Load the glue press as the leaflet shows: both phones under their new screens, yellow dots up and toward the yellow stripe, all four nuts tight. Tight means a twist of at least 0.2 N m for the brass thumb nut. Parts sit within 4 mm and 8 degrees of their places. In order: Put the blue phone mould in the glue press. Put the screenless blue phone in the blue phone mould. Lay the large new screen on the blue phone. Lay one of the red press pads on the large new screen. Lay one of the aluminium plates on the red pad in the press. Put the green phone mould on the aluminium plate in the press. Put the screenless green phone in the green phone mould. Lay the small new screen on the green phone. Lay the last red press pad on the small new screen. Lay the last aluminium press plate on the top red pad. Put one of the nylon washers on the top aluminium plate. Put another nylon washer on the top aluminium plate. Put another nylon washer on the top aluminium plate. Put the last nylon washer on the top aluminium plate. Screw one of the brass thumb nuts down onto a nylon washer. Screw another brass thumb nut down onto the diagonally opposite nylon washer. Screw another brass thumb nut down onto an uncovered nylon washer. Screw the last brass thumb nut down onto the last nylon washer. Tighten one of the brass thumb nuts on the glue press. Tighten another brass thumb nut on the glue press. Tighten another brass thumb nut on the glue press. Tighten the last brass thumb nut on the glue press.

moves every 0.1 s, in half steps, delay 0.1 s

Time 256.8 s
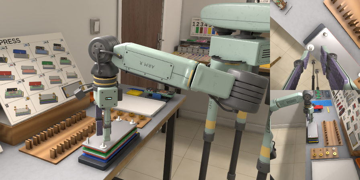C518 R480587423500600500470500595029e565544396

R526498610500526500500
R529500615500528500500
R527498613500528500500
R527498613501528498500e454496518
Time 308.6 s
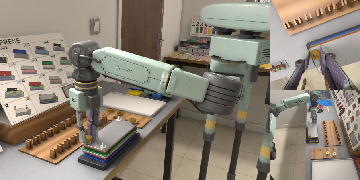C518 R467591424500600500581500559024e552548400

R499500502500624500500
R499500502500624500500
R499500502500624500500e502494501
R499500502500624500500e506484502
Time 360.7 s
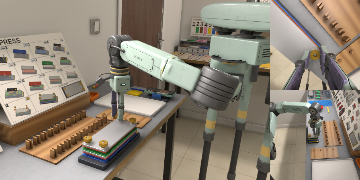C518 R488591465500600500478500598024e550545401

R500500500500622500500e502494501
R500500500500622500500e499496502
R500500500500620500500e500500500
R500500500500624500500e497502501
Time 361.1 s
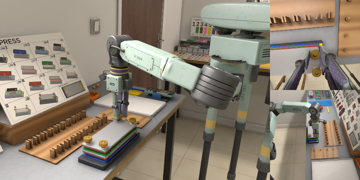C518 R488591466500600500553500585024e550544402

R500500500500624500500e496506501
R500500500500622500500e499496502
R500500500500622500500
R500500500500624500500e502496501
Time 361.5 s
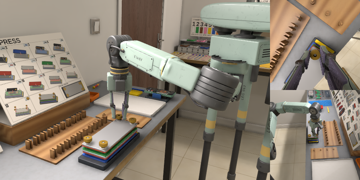C518 R488591466500600500600500500024e550545402

R500500500500622500500e500498500
R500500500500622500500e504488501
R500500500500622500500e500498500
R500500500500624500500e503498499
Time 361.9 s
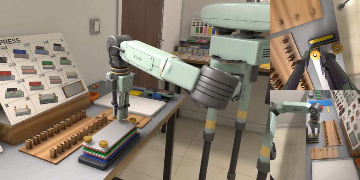C518 R488591466500600500563500423024e550545402

R500500500500622500500e500500500
R500500500500624500500
R500500500500622500500
R500500500500614500500
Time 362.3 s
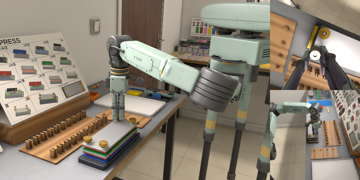C518 R488591466500600500490500400024e549546402

R500500500500576500500
hold
hold
hold
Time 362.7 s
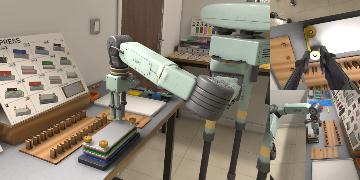C518 R488591466500600500440500420024e547551401

R500500500500450500514
R499500502500402500507
R500500500500380500500
R500500500500378500500e518454504
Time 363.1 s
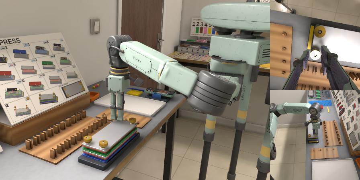C518 R488591466500600500481500402031e548548402

R498500499502378501500
R500500500502376501500
R500500500500376500500
R500500500500378500500e509472505
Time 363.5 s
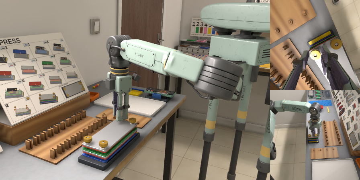C518 R488591466500600500565500424031e552539403

R498500499499378502500e506486502
R501500498500378500500e503498499
R501500498500376500500e502498501
R500500500500376500500e500502500
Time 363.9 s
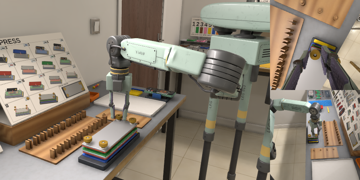C518 R488591466500600500600500491031e553535403

R500500500500376500500e502498501
R500500500500378500500e499508497
R500500500500378500500e503498499
R500500500500378500500e499504497
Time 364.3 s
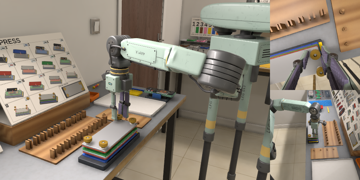C518 R488591465500600500570500572031e553535403

R500498500500380500500e501492503
R500500500500378500500e500502500
R500500500500376500500e502498501
R502500501500376500500e499508497
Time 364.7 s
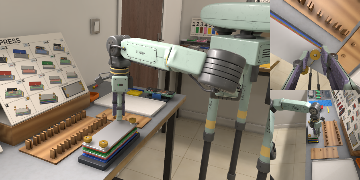C518 R488591465500600500477500597031e553535403

R502500501500376500500e502496501
R500502500500378500500e498504499
R500500500500376500500e501494503
R499500502500376500500e498502499
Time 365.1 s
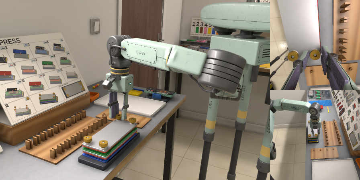C518 R488591465500600500410500543031e553535403

R500500500500376500500e503488503
R500500500500392500488
R500500500500476500500
R500498500500566500500
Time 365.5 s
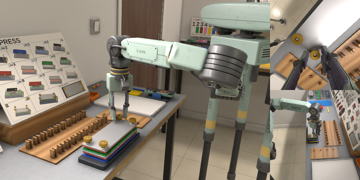C518 R488591465500600500405500468029e554532404

R500500500500612500500e483550488
R500500500500622500500
R500500500500624500500
R500500500500624500493
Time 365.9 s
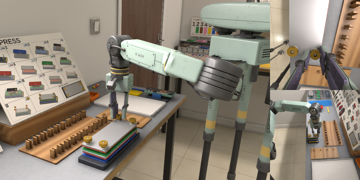C518 R488591466500600500410500544024e552540402

R498500499500624500504e492520497
R498500499500620500500e496510499
R498500499500622500500e498506499
R498500499500624500500e500500500
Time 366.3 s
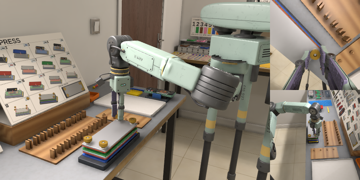C518 R488591465500600500467500594024e550545402

R500500500500622500500e497504501
R500500500500622500500e502496501
R499500502500624500500
R499500502500622500500e499494502
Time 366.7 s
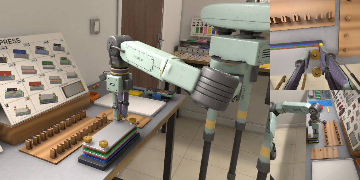C518 R488591465500600500562500578024e550545401

R499500502500622500500e500498500
R499500502500622500500e502494501
R500500500500622500500e500500500
R500500500500624500500e497504501
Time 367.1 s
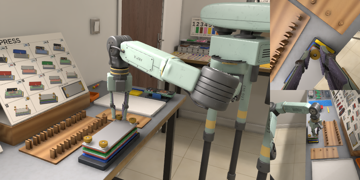C518 R488591465500600500600500500024e550545402

R499500502500622500500e499496502
R499500502500624500500
R500500500500624500500e500498500
R500500500500622500500e500498500
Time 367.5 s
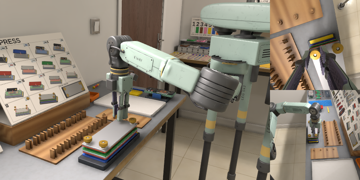C518 R488591466500600500563500422024e550546402

R500500500500622500500e504488501
R500500500500622500500
R500500500500622500500e492522499
R500500500500614500500
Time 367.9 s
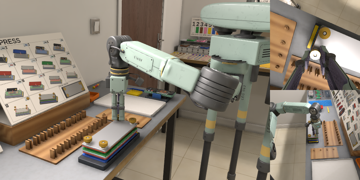C518 R488591466500600500479500402024e550546401

R500500500500572500500
hold
R500500500500504500500
hold
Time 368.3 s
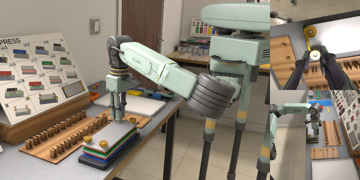C518 R488591466500600500440500420024e548550401

R500500500500492500514
R500500500500450500507
R500500500500406500500
R500500500500382500500
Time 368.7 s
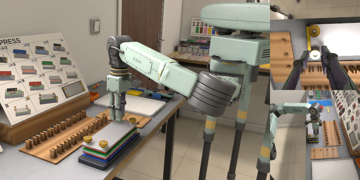C518 R488591466500600500460500408031e548549401

R500500500500378500500
R500500500500376500500
R500500500500376500500e518450508
R500500500500376500500
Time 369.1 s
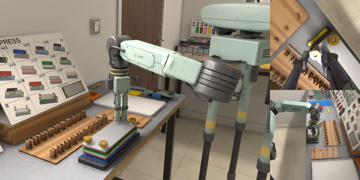C518 R488592466500600500546500411031e551541402

R501500498500376500500e508482503
R501498498500376500500e502496501
R498500499500378500500e499506497
R500500500500376500500e501494503
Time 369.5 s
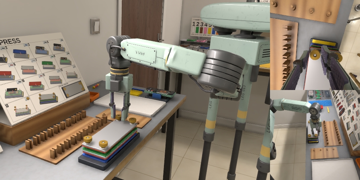C518 R488591465500600500598500480031e553535403

R500500500500378500500e501502498
R500500500500378500500e501506496
R500500500500376500500e499506497
R500500500500374500500e500500500
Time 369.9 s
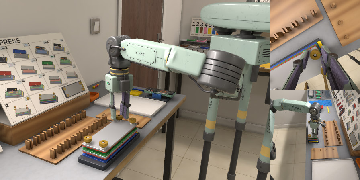C518 R488591466500600500584500554031e553535403

R500500500500378500500e502498501
R500500500500376500500e502498501
R500500500500378500500e499498502
R500500500500378500500e500500500
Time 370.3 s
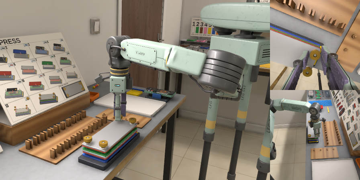C518 R488591466500600500498500600031e553535403

R502500501500380500500e499498502
R502500501500378500500e498506499
R500500500500378500500e500500500
R500500500500378500500e498504499
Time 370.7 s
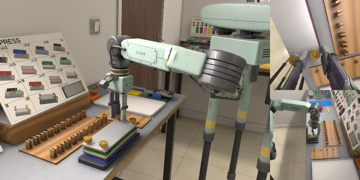C518 R488591466500600500421500561031e553535403

R500500500500378500500e499494504
R500500500500376500500
R500500500500394500481
R500500500500476500500e501494503
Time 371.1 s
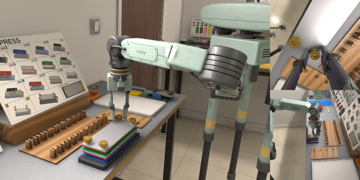C518 R488592466500600500401500489031e554533404

R500500500501566498500
R500500500501614498500
R500500500500624500500
R500500500500624500500e486552487
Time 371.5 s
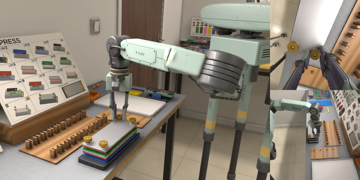C518 R488591466500600500403500523024e553535403

R500500500500624500500
R500500500500624500500
R500500500502622501500e499512497
R500500500502622501500
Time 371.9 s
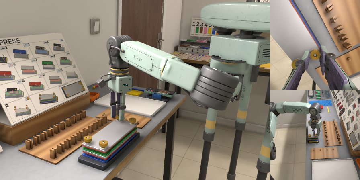C518 R488591466500600500458500591024e550545402

R500500500500622500500e502496501
R500500500500620500500e500500500
R500500500500622500500e502496501
R500500500500622500500e500500500
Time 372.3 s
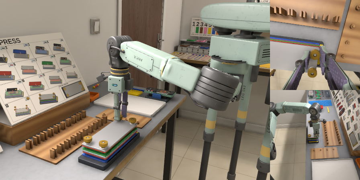C518 R488592465500600500543500590024e550545402

R500500500500624500500e498506499
R500500500500624500500e500498500
R500500500500622500500
R500500500500622500500e501492503
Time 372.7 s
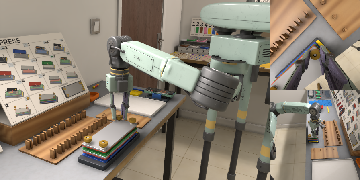C518 R488592466500600500597500522024e550545401

R499500502500622500500
R499500502500624500500e502494501
R500500500500622500500e499498502
R500500500500624500500e499498502
